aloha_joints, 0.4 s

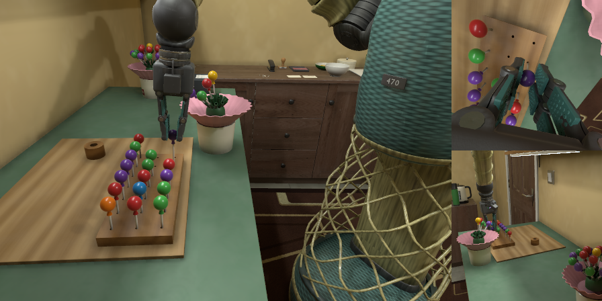R joints 134 31 34 111 -66 -51 -7, 714 -177 121, 9 0 -100, -89 46 -8, 19. Torso joints 614. Camera 917 392 380, -46 -76 -46, -86 51 2
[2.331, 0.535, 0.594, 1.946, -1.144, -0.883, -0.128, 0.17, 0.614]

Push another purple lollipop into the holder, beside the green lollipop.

[2.422, 0.465, 0.629, 1.930, -1.035, -1.126, -0.143, 0.10, 0.615]
